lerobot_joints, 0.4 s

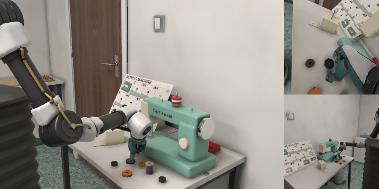R joints 8 22 80 51 -62 -38, 452 -308 15, -6 12 -99, 87 49 0, 34, tips 15 13 111, 15 81 111, 6 44 74, -10 40 66, -21 39 60. Torso joints 400. Base. Camera -429 -879 559, 84 49 -24, 51 -86 1
{"j1.pos": 8.4, "j2.pos": 22.5, "j3.pos": 79.9, "j4.pos": 50.7, "j5.pos": -62.1, "j6.pos": -38.0, "grip.pos": 36, "thumb_x.pos": 15.2, "thumb_y.pos": 13.2, "thumb_z.pos": 110.6, "index_x.pos": 15.4, "index_y.pos": 80.8, "index_z.pos": 111.4, "middle_x.pos": 6.1, "middle_y.pos": 44.0, "middle_z.pos": 73.9, "ring_x.pos": -9.7, "ring_y.pos": 40.2, "ring_z.pos": 66.0, "little_x.pos": -20.7, "little_y.pos": 38.8, "little_z.pos": 59.6, "t1.pos": 400.1, "forward.pos": 0.0, "left.pos": 0.0, "turn_left.pos": 0.0}

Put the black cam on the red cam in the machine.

{"j1.pos": 9.5, "j2.pos": 21.5, "j3.pos": 75.2, "j4.pos": 51.3, "j5.pos": -59.9, "j6.pos": -41.5, "grip.pos": 36, "thumb_x.pos": 15.3, "thumb_y.pos": 13.3, "thumb_z.pos": 110.6, "index_x.pos": 15.4, "index_y.pos": 80.5, "index_z.pos": 110.7, "middle_x.pos": 6.0, "middle_y.pos": 44.0, "middle_z.pos": 73.8, "ring_x.pos": -9.8, "ring_y.pos": 41.0, "ring_z.pos": 66.2, "little_x.pos": -20.4, "little_y.pos": 38.8, "little_z.pos": 59.7, "t1.pos": 400.0, "forward.pos": -0.1, "left.pos": 0.2, "turn_left.pos": 0.0}
